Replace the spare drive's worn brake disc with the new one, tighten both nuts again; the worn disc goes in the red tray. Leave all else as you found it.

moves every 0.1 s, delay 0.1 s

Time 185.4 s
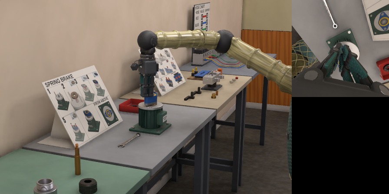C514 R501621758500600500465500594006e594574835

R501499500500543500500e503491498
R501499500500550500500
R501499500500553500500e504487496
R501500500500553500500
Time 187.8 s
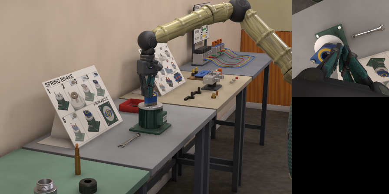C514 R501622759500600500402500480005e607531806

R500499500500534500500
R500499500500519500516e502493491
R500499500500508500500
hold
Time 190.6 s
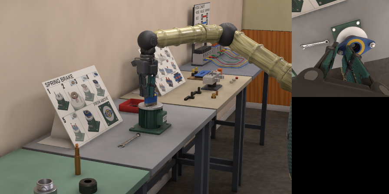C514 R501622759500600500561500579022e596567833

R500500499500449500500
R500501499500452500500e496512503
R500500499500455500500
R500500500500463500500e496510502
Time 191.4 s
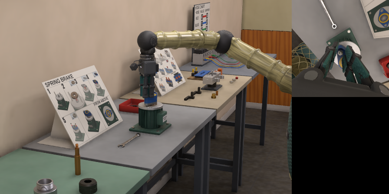C514 R501622758500600500463500593022e594574834

R500499500500498500500
hold
hold
R500500499500501500478
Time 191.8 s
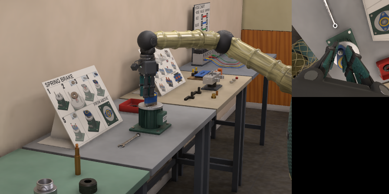C514 R501621759500600500460500591022e594574835

hold
hold
hold
hold
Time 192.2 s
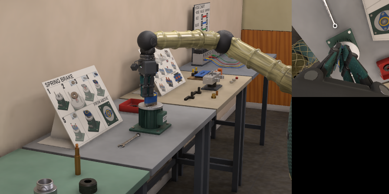C514 R501622758500600500460500592006e594574834

R501500499500511500500e500502501
R501500499500526500500
R501500499500539500500
R501500499500548500500e504489498
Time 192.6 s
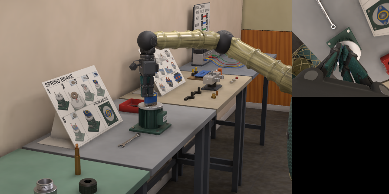C514 R501622758500600500485500599006e595572834

R501500500500552500500
R501500500500552500500e504489497
R501500499500553500500
R500500499499553500500e504487496
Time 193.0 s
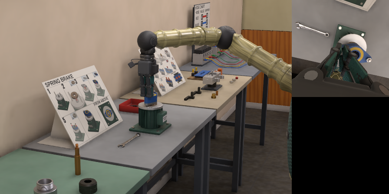C514 R501622758500600500559500581006e596567832

R501500499499553500500
R501500500500552500500e505487495
R501500500500552500500
R501500500500552500500e504486494
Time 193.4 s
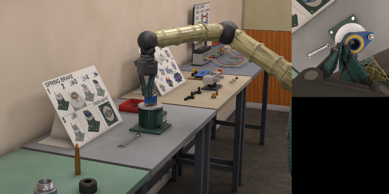C514 R501622759500600500599500515006e598561830

R501500500499553500500
R500500500499553500500e505484492
R501500500500553500500
R500500500500552500500e505484491
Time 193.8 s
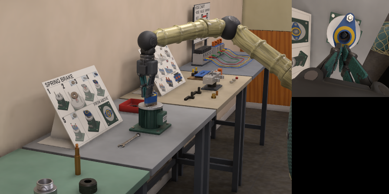C514 R501622759500600500573500431006e601554826

R501500500499552500500
R500500500499553500500e505483489
R500500500500554500500
R500500500500555499500e505481485
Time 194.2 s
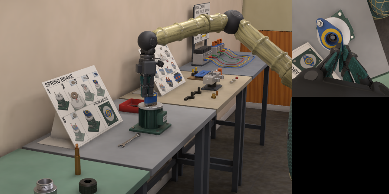C514 R501622759499600500511500401006e603546821

R500500500499555499500
R500500500499555500500e506480483
R500500500500555500500
R500500500500555499500e505480479
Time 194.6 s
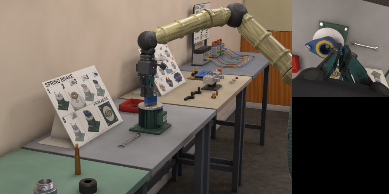C514 R501622759500600500427500432005e605537813

R500500499500556500500
R500500499500557500500e506479474
R500500499500558500500
R500500500499556500500e505480470
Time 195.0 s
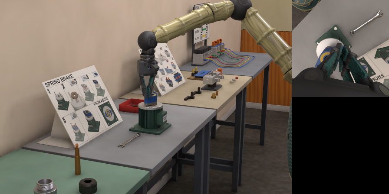C514 R501622759500600500400500499006e608528803

R500500500500543500500
R500500500500526500500
R500500500500507500500
R500500500500495500516e499503504
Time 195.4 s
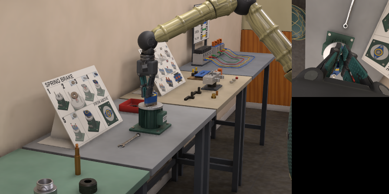C514 R501622759500600500411500546006e609524796

R500500500500494500500e499503505
hold
hold
hold
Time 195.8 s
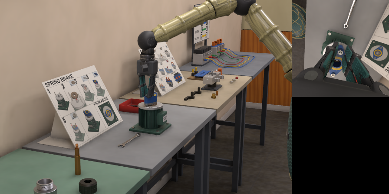C514 R501622759500600500409500541022e609525797

R500500499500500500500
hold
hold
R501499499
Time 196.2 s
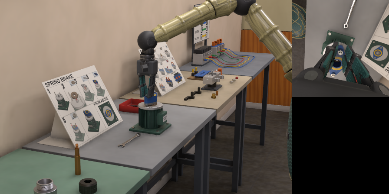C514 R501622759500600500409500541022e609525797

R501491499
R500483500500497500500
R501482502500483500500e504503513
R502488505500468500500e502510524
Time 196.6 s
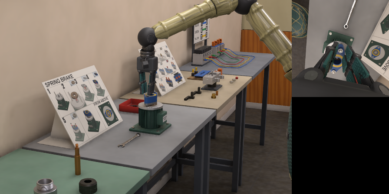C514 R502616759500600500403500525022e610524799

R503495508500457500500e500515529
R503498508501450500503e499518531
R504499507501447500500e498521531
R504500508500447500500e499521529
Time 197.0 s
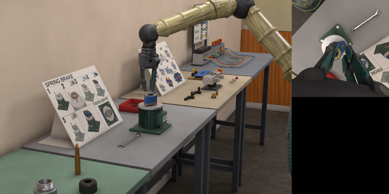C514 R503615762500600500408500461025e610532812

R504501508500446500500e498521527
R503500508501446500500e498521525
R503500507501446500500e498521523
R504501507500447500500e498521522
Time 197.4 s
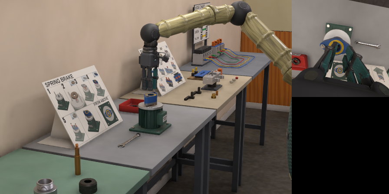C514 R504615766500600500476500403025e609541823

R504500508500447500500e499520520
R504500508501446500503e499520518
R503500507501446500500e498520517
R503500507501447500500e499519516
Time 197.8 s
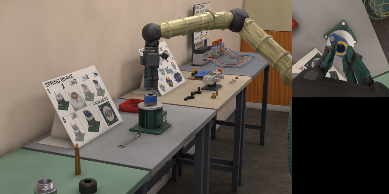C514 R506615769499600500545500411028e609550832

R504501508500447500500e499518515
R504500508500448500500e500517514
R504500507501449500500e499516512
R503500506501449500500e499516511
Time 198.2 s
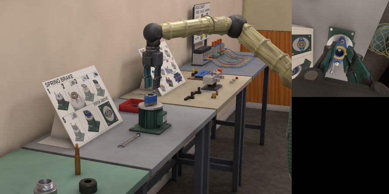C514 R507615773500600500595500470028e609557838

R503501507501449500500e500516511
R504500507500449500500e500516511
R504501507500452499500e500515510
R503503506500455500500e500513508
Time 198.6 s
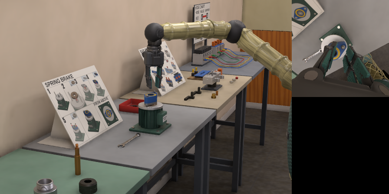C514 R509615776500600500586500551028e609564843

R502506505501465500500e501511507
R502507503500476500500e500509505
R501506501500487500500e499506503
hold
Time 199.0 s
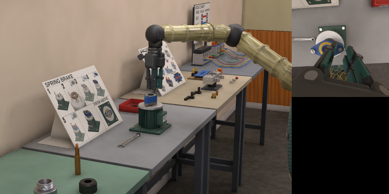C514 R509618778500600500566500575028e609568845

hold
hold
hold
R500504499500500500497
R500508499500500500494
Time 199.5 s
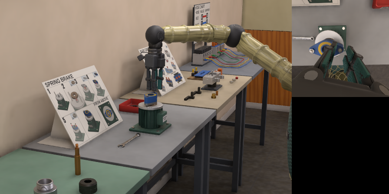C514 R509618778500600500566500575028e609568845

R500509499
R500508499
R500505499
hold
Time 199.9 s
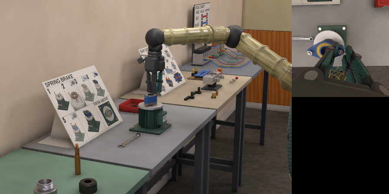C514 R509622778500600500566500575022e609569846

hold
R500500500500500500478
hold
hold
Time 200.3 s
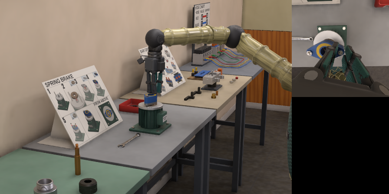C514 R509622778500600500566500575008e609569846

hold
hold
hold
R500500499500507500500
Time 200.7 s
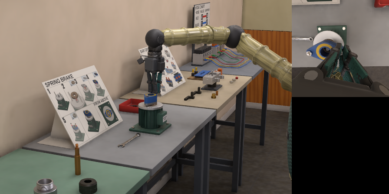C514 R509622778500600500567500574006e609569846

R500500499500519500500
R500500499500532500500e502494498
R500500499500542500500
R500500499500548500500e503489496
